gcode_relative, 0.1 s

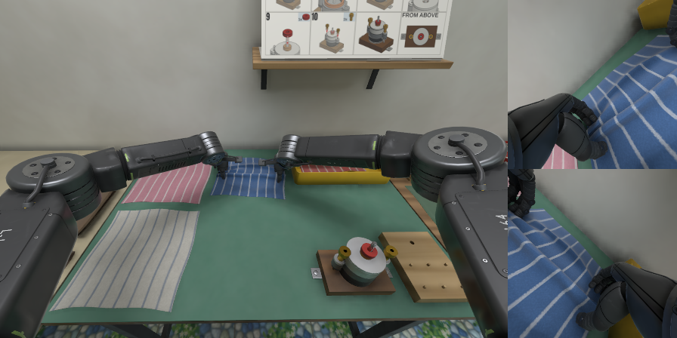R 651 -88 13, 2 0 -100, 100 1 2, 43, tips 13 13 104, 18 68 105, 3 68 105, -10 68 102, -23 68 92. L 665 108 13, 2 0 -100, -100 -1 -2, 34, tips 13 -16 104, 18 -62 105, 4 -64 105, -10 -58 102, -23 -60 92. Base. Head 0 40. Camera 139 0 473, 76 0 -65, 0 -100 0

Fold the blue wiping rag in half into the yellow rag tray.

T1 G91 G1 X0.4 Y0.0 Z1.4 A0.0 B0.0 C0.0 S49.8
T1 M100 (little) -0.7 1.3 -0.1
T2 G91 G1 X-0.1 Y-0.2 Z1.8 A0.0 B0.0 C0.0 S31.8
